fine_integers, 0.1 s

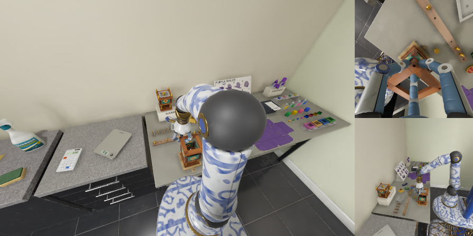R 397 -4 197, 0 1 -100, 27 -96 -1, 24, tips 0 -18 146, 17 10 145, -18 10 146. Base. Camera 18 129 759, 68 -19 -70, -27 -96 0
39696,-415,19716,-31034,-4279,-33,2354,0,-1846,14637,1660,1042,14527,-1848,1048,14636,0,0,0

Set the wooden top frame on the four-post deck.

39999,-230,17819,-30986,-4492,204,841,-100,-93,13806,-231,-9,13503,466,-530,13131,3,-1,0
